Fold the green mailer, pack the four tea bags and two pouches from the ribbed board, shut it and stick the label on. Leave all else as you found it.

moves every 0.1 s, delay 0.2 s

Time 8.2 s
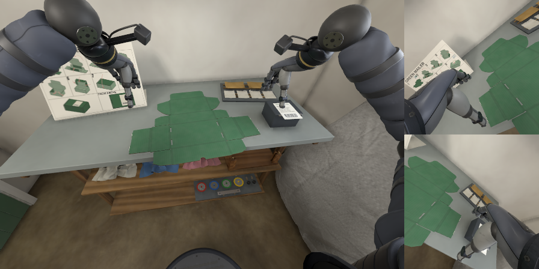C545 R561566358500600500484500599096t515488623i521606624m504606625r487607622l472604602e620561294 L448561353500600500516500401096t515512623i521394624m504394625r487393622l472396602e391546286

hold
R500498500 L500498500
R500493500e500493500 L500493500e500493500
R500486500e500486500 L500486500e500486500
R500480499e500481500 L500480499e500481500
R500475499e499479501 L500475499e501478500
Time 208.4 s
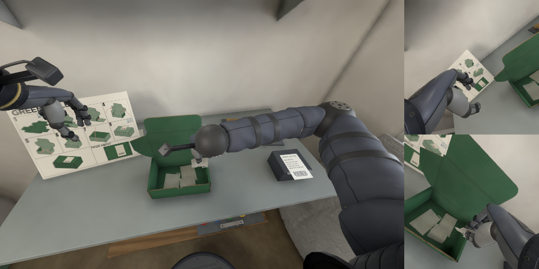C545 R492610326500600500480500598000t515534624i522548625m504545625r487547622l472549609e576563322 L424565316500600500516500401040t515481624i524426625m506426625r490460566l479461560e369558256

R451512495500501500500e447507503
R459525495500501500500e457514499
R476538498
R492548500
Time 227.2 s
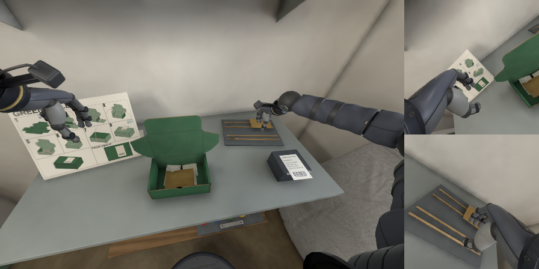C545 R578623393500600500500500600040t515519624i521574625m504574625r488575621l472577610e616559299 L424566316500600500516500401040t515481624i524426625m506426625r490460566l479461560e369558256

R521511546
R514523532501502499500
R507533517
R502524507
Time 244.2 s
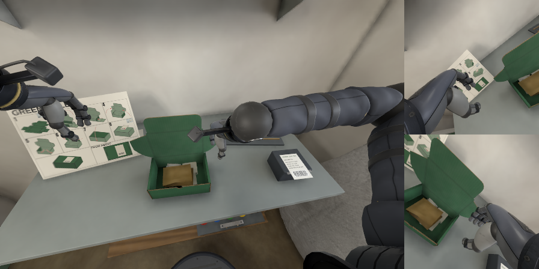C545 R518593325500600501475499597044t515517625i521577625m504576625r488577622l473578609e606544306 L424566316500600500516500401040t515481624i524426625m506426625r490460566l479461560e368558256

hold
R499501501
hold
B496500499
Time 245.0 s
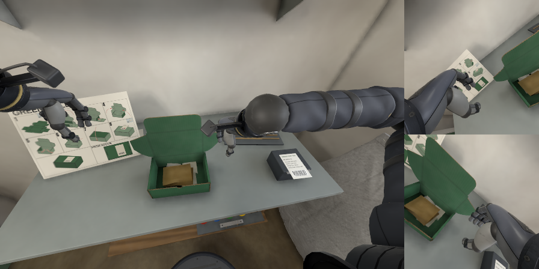C545 R520592325500600499475501597044t515517625i521577625m504576625r488577622l473578609e609544300 L424566316500600499516499401040t515481624i524426625m506426625r490460566l479461560e369558252

B467501490
B483500496
hold
hold
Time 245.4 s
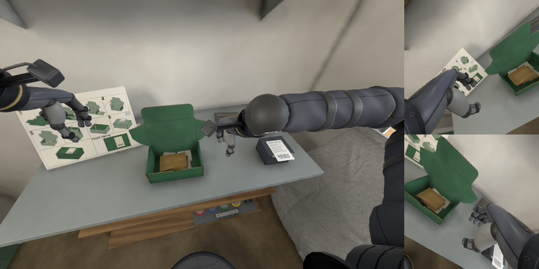C544 R520591326500600501475499597044t515517625i521577625m504576625r488577622l473578609e607545307 L424565317499600500516501401040t515481624i524426625m506426625r490460566l479461560e368558258

hold
hold
hold
hold
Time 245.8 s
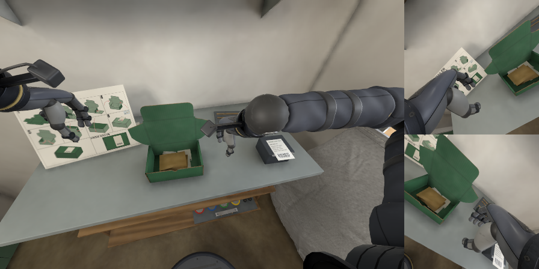C545 R520592325500600499475501597044t515517625i521577625m504576625r488577622l473578609e608544304 L424566316500600499516499401040t515481624i524426625m506426625r490460566l479461560e369558255

hold
hold
Lt500502501i500496501m500498501
Lt500511502i499488502m500492502r500501509l500501503
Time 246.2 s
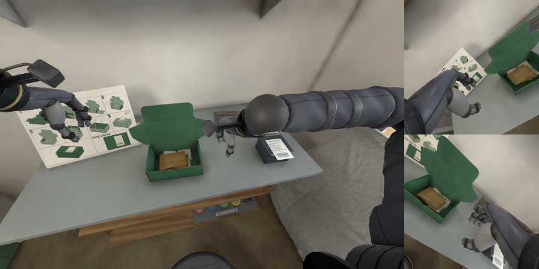C545 R520592325500600500475500597044t515517625i521577625m504576625r488577622l473578609e608544305 L424566316500600500516500401040t515481624i524426625m506426625r490460566l479461560e369558255

Lt500521501i498477501m499481502r498493535l501501520
Lt500525498i497476498m498475500r495462553l498482543
Lt500521497m498477498r495438543l493447542
Li499491497r498448519l492436520
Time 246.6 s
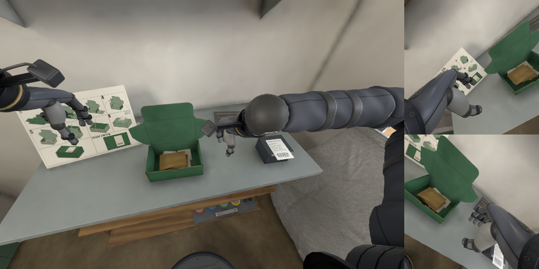C545 R520592325500600500475500597044t515517625i521577625m504576625r488577622l473578609e608545305 L424566316500600500516500401072t515496626i523407627m506412627r490459591l480464573e369558256

Lr502468501
Lr502487498l500485495
Lt500498501i500504501m500503500r501500499l501502501
R498497508500503506500 L501502508503498494500t500489501i500516501m500511500r501511500l500510504
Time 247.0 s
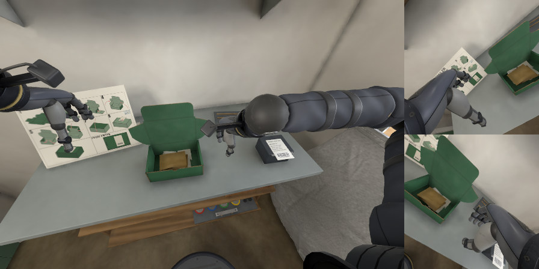C545 R520592325500600500475500597044t515517625i521577625m504576625r488577622l473578609e608545305 L424566316500600500516500401096t515512623i521395624m504394625r487398622l472400605e369558256

R495493519501506514500 L502504517506495487500t500489501i500516501m500512500r500511500l500510504
R494491525501509520500 L503506522507493482500t500487501i500513500m500512500r500511500l500509503
R493490527501510522500 L504507525508492480500i500513500m500512500r500511500l500508501
R493490528501510522500 L504508526509491480500t500494499i500512500m500512500r500511500
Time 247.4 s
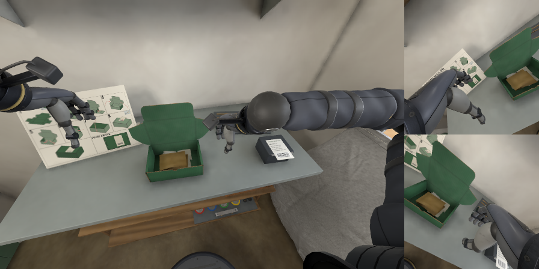C545 R518590330487599501481497598044t515517625i521577625m504576625r488577622l473578609e612548302 L426567321512599505521503402079t515502626i521410625m504405625r487406622l472410609e368561253

R492491528501510522500 L503508526509491480500t500491499i500505500m500512500r500511500l500504500
R492491528501510522500 L503508526509492480500t500490500i500504500m500505500r500505500l500504500
R492491528501510522500e505509496 L504508526509492479500t500489500m500505500r500504500l500504500
R492492527501510522500 L505508526509492479500t500495500i500505500m500502500
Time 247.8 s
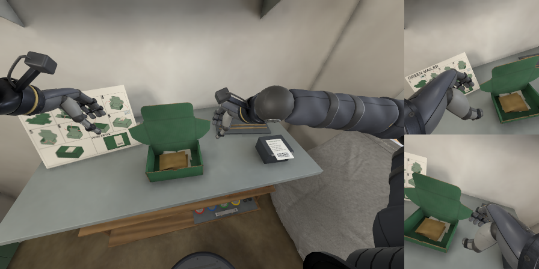C545 R513586343456589506498492600044t515517625i521577625m504576625r488577622l473578609e615554299 L428570333539590520534506406056t515491624i521422625m504420625r487420622l472417609e367568249

R492492527501510522500 L505509525509492480500t500500499i500501500
R492492527501510522500 L505510525509491480500t500496500i500502500m500501500
R491492527501510522500 L505510526509491479500t501484498i500506499m500504499
R491495527501510523500 L506513526510491479500t500499500i500499500m499500500e507523501
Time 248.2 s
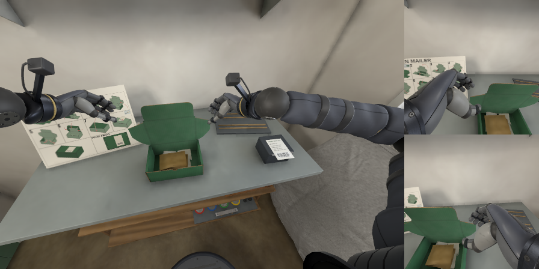C545 R509581355431570516515493599044t515517625i521577625m504576625r488577622l473578609e615559299 L431573345561570537547505412047t515485624i521425625m504423625r487422622l472421609e368575247

R490501526501510522500 L506519525509492481500t500503500m499500500
R493517519501508516500 L504530518506494486500m500499501
R496532510501504508500 L502538509503497493500
R500527503500502503500 L501528502i500499500
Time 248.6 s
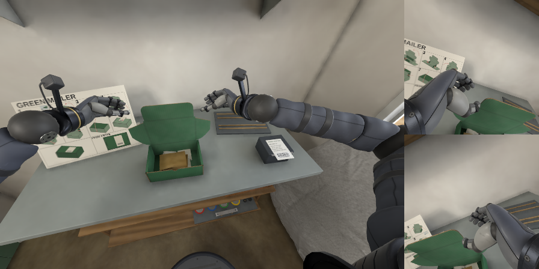C545 R504580367415545528531499595044t515517625i521577625m504576625r488577622l473578609e612570302 L434579356573545552558501419042t515481624i521425625m504424625r487423622l472421609e371586247

R500511499
hold
hold
L500500500
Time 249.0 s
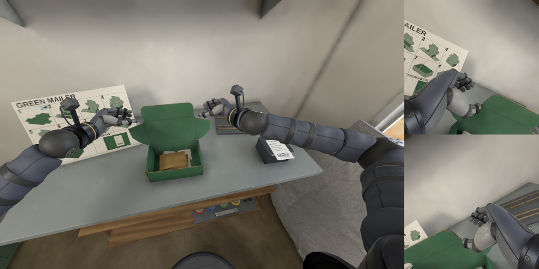C545 R504588369414541530533500594044t515517625i521577625m504576625r488577622l473578609e611575301 L434588358573541554560500420044t515483624i521424625m504424626r487423622l472421609e373590246

hold
R500505500t500506500i500495500m500495500r500495500l500495500e501499500 L500506500t500495500i500504500m500506499r500505500l500504500
R500519500e500507498 L500519500
R500531500t500505500i500495500m500495500r500495500l500495500e499515496 L500531500i500504500m500505500r500506500l500504500
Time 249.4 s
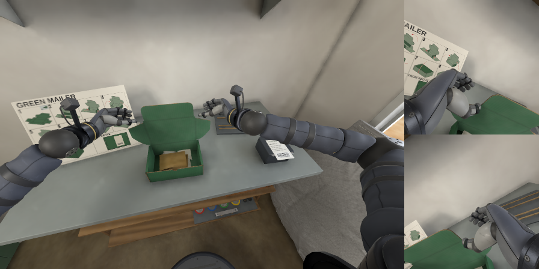C545 R504589369414541530533500594044t515517625i521576625m504576625r488577622l473578609e611575301 L434589358573541554560500420044t515482624i521424625m504424626r487423622l472421609e373591245

R500536500t500505500i500496500m500495500r500495500l500495500e498519495 L499536501t500497500i500504500m500504500r500506500l500505500
R500530500t500505500i500496500m500495500r500495500l500495500e498518495 L500530501t500497500i500504500m500504500r500506500l500505500
R500516500t500505500i500496500m500495500r500495500l500495500e499510497 L500516500t500497500i500504500m500505500r500506500l500505500
Rt500505500i500496500m500495500r500495500l500495500e500502499 Lt500497500i500504500m500504500r500506500l500505500
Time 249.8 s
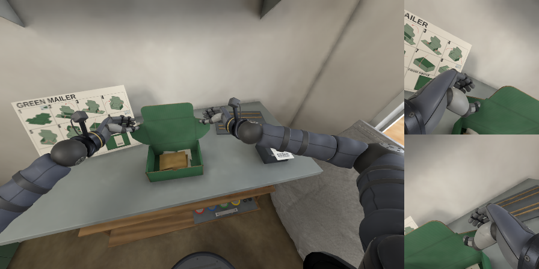C545 R504601369414541530533500594030t515524625i521570625m504569625r488569622l473571609e610582299 L434601358573541554560500420032t515477624i521430625m504431625r487431622l472427609e375596243

Rt500505500i500496500m500495500r500495500l500495500 Lt500497500i500504500m500505500r500506500l500505500
Rt500505500i500496500m500495500r500495500l500495500 Lt500496500i500504500m500505500r500506500l500506500
R500500500t500505500i500495500m500495500r500495500l499500500 Lt500496500i500504500m500505500r500506500l501506500
Rt500505500i500495500m500495500r500495500l500501500 Lt500496500i500504500m500505500r500506500l501506500
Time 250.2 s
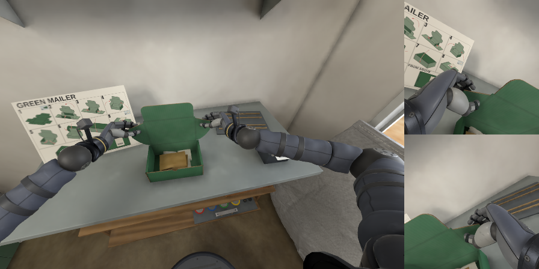C545 R504604369414541530533500594018t515530625i521565625m504563625r488563622l473565609e610582299 L434604358573541554560500420023t515474624i521435625m504437625r487438622l472434609e375597242

Rt499500500i500495500m500495500r500495500 Lt500496500i500504500m500505500r500506500l501500500
Ri500495500m500495500r500497500 Lt500496500i500504500m500505500r500506499l500498500
Ri500495500m500495500r500500499 Lt500501500i500504500m500505500
Ri500495500m500495500 Li500505500m500505500r500501499
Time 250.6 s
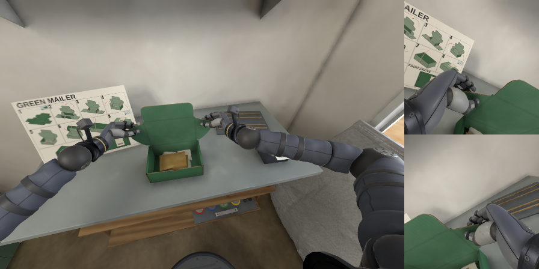C545 R504604369414541530533500594009t515533625i521559625m504557626r488558622l472565609e610582299 L434604358573541554560500420013t515470624i521440625m504443625r487445622l473438610e375597242

Ri500495500r500501500 Li500505500m500504500
Rt500506498i500498499m500499499 Li500505500
Rt501516495i499495497m500497497r500499500l500499500 Li500505500
Rt503524491i499491495m501494496r500497499 Lt500491498i500503499m500502499l500501500
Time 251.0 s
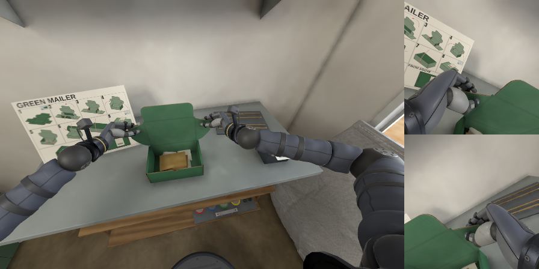C545 R504604369414541530533500594005t515532625i521553626m504552626r488559622l472565609e610582299 L434604358573541554560500420009t515471624i521445625m504449625r487446622l472436610e375597242

R500500500t503524490i499490495m501491495r500496498 Lt501480495i499507497m500505498r501502499
Rt503522491l500498500 Lt502473490i499511494m500507496r501503499l500502499
Rt503521492 Lt502477491m501508495r501504498l500502499
Li499510496m501510495
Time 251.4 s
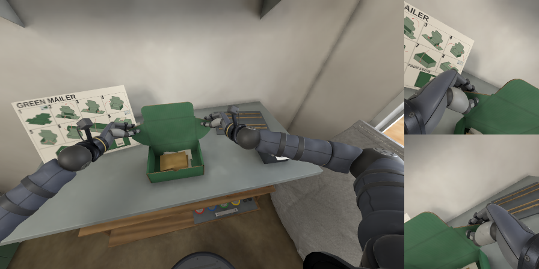C545 R504604369414541530533500594000t515538623i521551624m504553625r487557621l472564609e610582299 L434604358573541554560500420000t515465623i520451624m504450625r488446622l472437609e375597242

Rl500499500 Lr500504498
Li500510495
Lr500503499
hold
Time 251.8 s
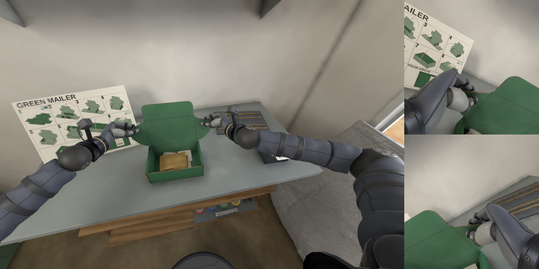C545 R504604369414541530533500594000t515538624i520551624m504553625r487557621l472563609e610582299 L434604358573541554559500420000t515464623i519451624m503450625r488447621l472439609e375597242

hold
hold
Ri499489495r501499500l500499500
hold
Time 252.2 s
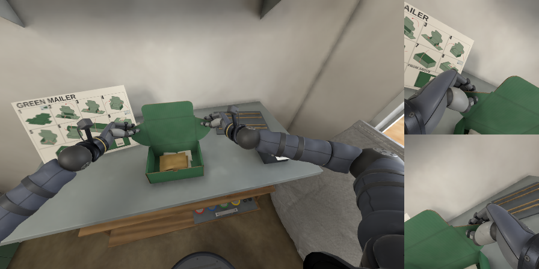C545 R504604369414541530533500594000t515538624i520551624m504553625r487556620l472562609e610582299 L434604358573541554559500420000t515464623i522451624m503451625r487448621l472439609e375597242

R501500499500502500500 L500500499500498499500
R500500497500507500500 L501500497500493499500
R500500494500513500500 L502500494500487500500
R500500492500516500500 L503500493500483500500
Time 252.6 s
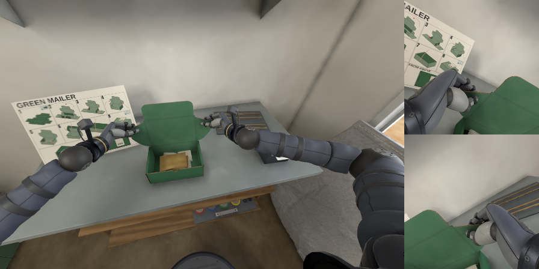C545 R504604368415541534537500593000t515538624i519551624m504552625r488556621l472562609e609584299 L435604358571541557563500422000t515464623i522451624m503451625r487448621l472439609e377599242

R499500491500518500500t502520491l500498500e481514509 L504500492500481500500e522528504
R498500491500519500500 L505500492500481500500e524526507
R496500491500520500500e469526508 L507501492500481500500i498509496m502510494r501504498e528527510
R495500490500520500500e464532505 L508501493500481499500e532526513
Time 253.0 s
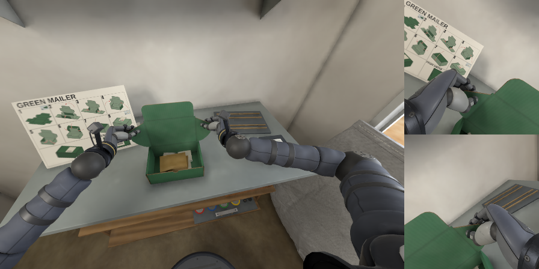C545 R504604366427541554559500581000t514538623i519551624m504552625r488557621l472562610e601590302 L435604355553541574581501441000t515464623i522451624m503450625r487447621l472439609e385611243

R493501488500519500500t503520492l501497499e459533502 L511501492500481499500e534524515
R488501486500518500500e453533501 L516501491499482500500
R483502484500515501500e452531498 L521502490500485500500
R480504482500509501500e460527493 L525503490501492499500
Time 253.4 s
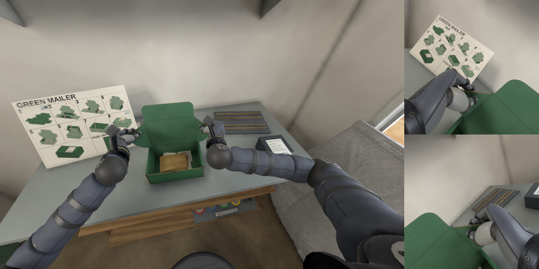C545 R502603361445541573579499561000t514539623i519551624m504552625r488556621l473560609e585603304 L438603351531541586594500466000t515463623i521451624m507450625r488447621l472439609e399621249

R482507481502503501500t502518493i501488495m500493497e474524487 L524507488502497500500t502480492i499510495r500500501
R490513479507500501500e490525479 L517513483507500501500
R496518477511498501500i500489495m500494498e502526472 L512519479510502502500
R497522477512498501500e507525469 L509523479511503502500t501480492r500501499
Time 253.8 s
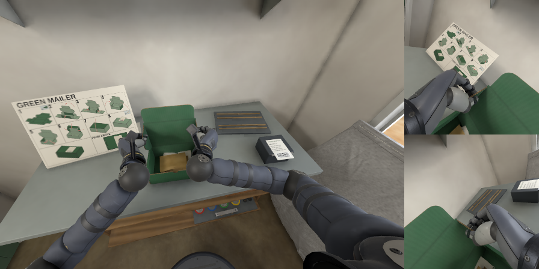C545 R498605354452536580585498552000t517539623i522553624m503552624r488556621l473559609e574614298 L445605345521535591597503476000t517464623i520450624m507450625r488449621l472439609e407626248

R498525480512498502500e508522468 L508526482511503502500
R499528484511498502500t499517492i499486494e509520468 L506530485510503502500
R499529487510497501500e508518469 L505531488509503502500
R499526490509497500500e507514474 L505527491508502501500
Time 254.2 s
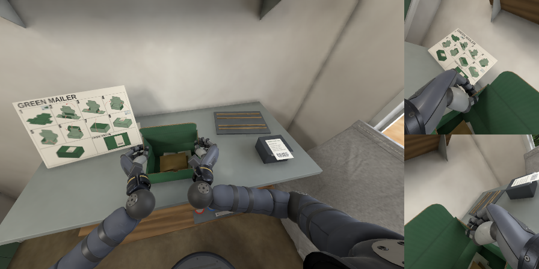C545 R499613345451519585586491551000t516539623i521554624m503552625r488556621l473559609e577624286 L446613337521519596597510477000t517463623i520450624m507449625r488450620l472439609e404628234

R498520493506498500500 L505521494506502501500
R497512496503498500500 L504513498m498512493
hold
hold
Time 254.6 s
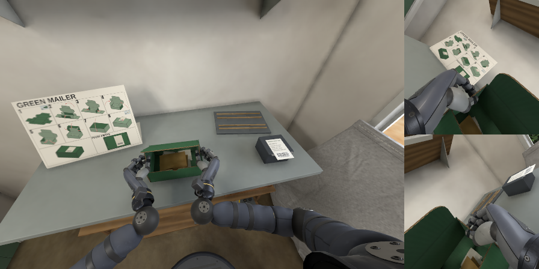C545 R499620341450509586585486550000t516539623i522553624m503552625r488555620l473559609e579628278 L447620333521509597597514478000t516464623i520450624m506450625r488450620l472439609e404629227

Rt499518493i498486494m502493496
Li500512495m501510495
hold
hold
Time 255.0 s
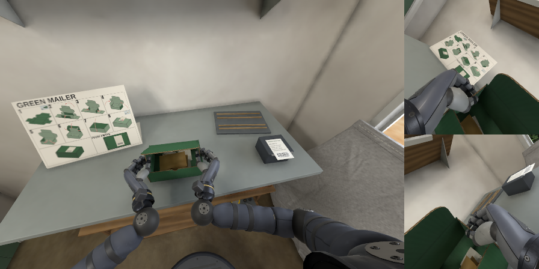C545 R499620341450509586585486550000t516539623i521553624m505552625r488555620l473559609e579628278 L447620333521509597597514478000t516464623i521450624m504451625r488450620l472439609e404629227

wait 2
Rt498513495i499489496m500494497 Lt500485494i498509496m500507496
Rt499505499i500496499m500498499 Lt500495499i499503499m500503499
Rt500499500i500501500m500501500r500501500l500501500 Lt500501500i500499500m500499500r500499500l500499500
Rt500498500i500502500m500503500r500503500l500502500 Lt500502500i501498500m500497500r500497500l500498500
Rt500497500i500503500m500504500r500504500l500504500 Lt500503500i501497500m500496500r500496500l500496500
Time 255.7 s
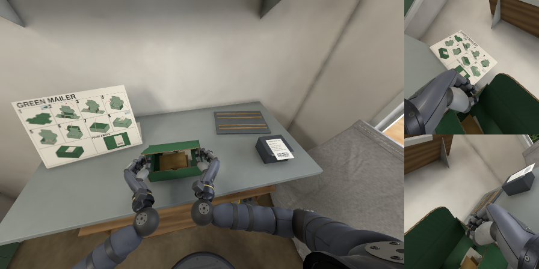C545 R499620341450509586585486551000t516538624i521554625m505552625r488555620l473559609e579628278 L447620333521509597597514478000t517465624i521449625m504451625r488450620l472439609e404629227

Rt500496500i500503500m500504500r500505500l500505500 Lt500504500i501497500m500496500r500495500l500495500
Rt500488500i500512499m500512499r500512501l499512500 Lt499511500i500485500m500483500r500489501l500489501
Rt499489500i499515499m500512499 Lt498519501i499477500m501468501r500479502l500484501
Rm499513500r499508501 Lt498525501i498471499m501472499r500476502l498477500
